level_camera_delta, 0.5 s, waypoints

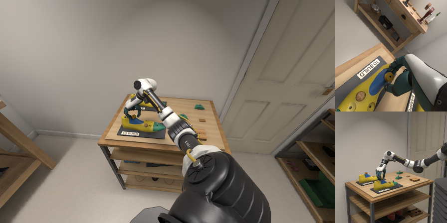R -188 518 563, 0 100 0, -98 0 -19, 32, tips 15 23 124, 23 70 125, 6 70 125, -10 41 66, -22 39 59. Base. Head -56 38. Camera 1435, 3 64 77, 100 -4 0

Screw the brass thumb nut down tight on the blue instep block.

R498498498499472501494t500504500i500495500m500496500r500500500l500500499 B500500500
